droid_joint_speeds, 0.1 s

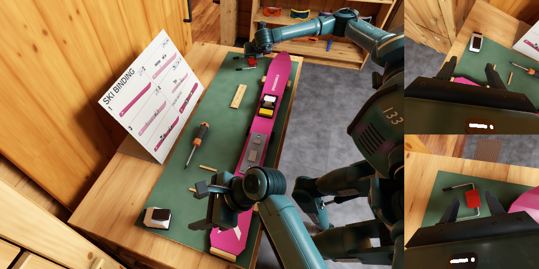R joints 75 62 -81 94 -137 92 97, 527 -478 63, 26 -59 -76, -91 -42 1, 60. L joints 108 76 -101 129 -121 76 69, 473 332 169, 64 15 -75, 23 -97 0, 66. Torso joints 359. Base. Camera 338 536 745, 28 -57 -77, -93 -36 -7

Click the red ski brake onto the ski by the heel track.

[-0.08, -0.05, -0.02, -0.12, -0.05, -0.13, 0.01, 0.45, 0.00, 0.00, 0.00, 0.00, 0.00, 0.00, 0.00, 0.40, 0.000, 0.000, 0.000, 0.00]
